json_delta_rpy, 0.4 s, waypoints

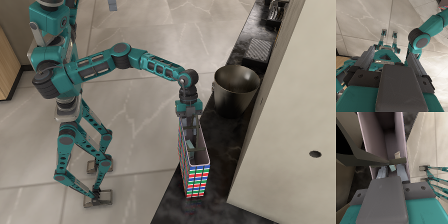R 571 -422 1062, 0 -44 -90, -100 0 0, 27. L 325 -18 1404, 0 0 -100, 0 -100 0, 94. Camera 408 -1029 1830, 9 68 -73, 99 -13 0

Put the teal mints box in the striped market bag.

{"right": {"position": {"x": -0.8, "y": 17.3, "z": 43.8}, "rotation": {"roll": -0.5, "pitch": 0.0, "yaw": 0.5}}, "left": {"position": {"x": -0.1, "y": 0.2, "z": 0.1}}}
